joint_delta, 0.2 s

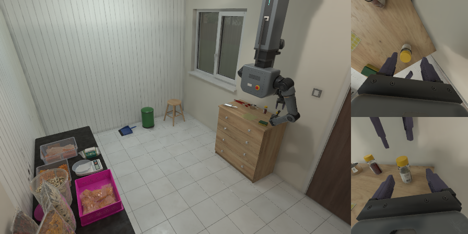R joints 20 20 -90 74 53 -12 -139, 467 -5 941, 90 37 -22, 38 -93 0, 84. L joints 35 -11 -5 56 -72 -97 -54, 547 45 1012, 0 0 -100, 69 -72 0, 63. Torso joints 641. Base. Camera -1706 -1242 2075, 45 76 -46, 86 -51 0

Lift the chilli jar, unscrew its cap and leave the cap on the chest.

R499495500496501500500500 L498500505504495495499500 B497519500
